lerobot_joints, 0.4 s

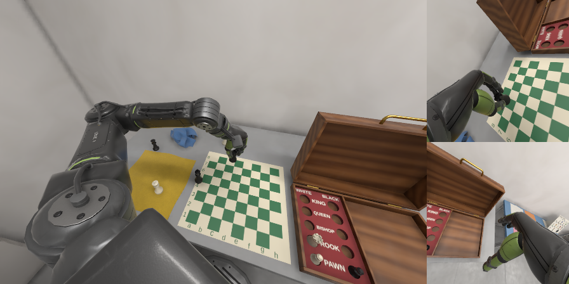R joints 106 78 -62 107 88 -98 27, 411 -395 350, 0 0 -100, 100 0 0, 96, tips 15 -12 123, 21 106 124, 4 106 125, -13 107 122, -28 104 102. L joints 77 67 -70 132 65 -74 48, 416 202 150, 0 1 -100, -95 32 0, 17, tips 15 -31 124, 24 -62 126, 6 -64 125, -10 -42 56, -22 -41 51. Torso joints 344. Base. Head 37 43. Camera 87 49 538, 58 44 -68, 60 -80 0
{"right_j1.pos": 105.5, "right_j2.pos": 78.0, "right_j3.pos": -61.8, "right_j4.pos": 106.6, "right_j5.pos": 87.9, "right_j6.pos": -98.2, "right_j7.pos": 27.4, "right_grip.pos": 100, "right_thumb_x.pos": 14.9, "right_thumb_y.pos": -12.0, "right_thumb_z.pos": 123.1, "right_index_x.pos": 21.1, "right_index_y.pos": 105.6, "right_index_z.pos": 124.2, "right_middle_x.pos": 3.9, "right_middle_y.pos": 106.3, "right_middle_z.pos": 125.3, "right_ring_x.pos": -12.6, "right_ring_y.pos": 106.7, "right_ring_z.pos": 121.6, "right_little_x.pos": -28.1, "right_little_y.pos": 104.4, "right_little_z.pos": 102.2, "left_j1.pos": 77.2, "left_j2.pos": 66.7, "left_j3.pos": -70.0, "left_j4.pos": 132.5, "left_j5.pos": 64.9, "left_j6.pos": -73.9, "left_j7.pos": 47.7, "left_grip.pos": 18, "left_thumb_x.pos": 14.8, "left_thumb_y.pos": -31.0, "left_thumb_z.pos": 124.5, "left_index_x.pos": 23.8, "left_index_y.pos": -61.8, "left_index_z.pos": 125.9, "left_middle_x.pos": 6.3, "left_middle_y.pos": -64.1, "left_middle_z.pos": 125.0, "left_ring_x.pos": -9.8, "left_ring_y.pos": -42.3, "left_ring_z.pos": 56.0, "left_little_x.pos": -21.7, "left_little_y.pos": -41.5, "left_little_z.pos": 50.9, "t1.pos": 343.9, "forward.pos": 0.0, "left.pos": 0.0, "turn_left.pos": 0.0, "pan.pos": 37.1, "tilt.pos": 43.1}

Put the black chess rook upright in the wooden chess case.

{"right_j1.pos": 105.6, "right_j2.pos": 78.0, "right_j3.pos": -61.7, "right_j4.pos": 106.6, "right_j5.pos": 87.9, "right_j6.pos": -98.2, "right_j7.pos": 27.4, "right_grip.pos": 100, "right_thumb_x.pos": 14.9, "right_thumb_y.pos": -12.0, "right_thumb_z.pos": 123.1, "right_index_x.pos": 21.1, "right_index_y.pos": 105.6, "right_index_z.pos": 124.3, "right_middle_x.pos": 3.9, "right_middle_y.pos": 106.3, "right_middle_z.pos": 125.3, "right_ring_x.pos": -12.6, "right_ring_y.pos": 106.7, "right_ring_z.pos": 121.6, "right_little_x.pos": -28.2, "right_little_y.pos": 104.3, "right_little_z.pos": 102.2, "left_j1.pos": 78.7, "left_j2.pos": 49.3, "left_j3.pos": -71.9, "left_j4.pos": 130.5, "left_j5.pos": 60.9, "left_j6.pos": -79.1, "left_j7.pos": 52.7, "left_grip.pos": 2, "left_thumb_x.pos": 15.9, "left_thumb_y.pos": -40.4, "left_thumb_z.pos": 121.5, "left_index_x.pos": 22.9, "left_index_y.pos": -56.5, "left_index_z.pos": 124.4, "left_middle_x.pos": 6.2, "left_middle_y.pos": -60.4, "left_middle_z.pos": 123.5, "left_ring_x.pos": -9.9, "left_ring_y.pos": -42.5, "left_ring_z.pos": 55.7, "left_little_x.pos": -21.2, "left_little_y.pos": -41.0, "left_little_z.pos": 51.3, "t1.pos": 343.6, "forward.pos": 0.0, "left.pos": -0.1, "turn_left.pos": 0.0, "pan.pos": 37.1, "tilt.pos": 43.1}
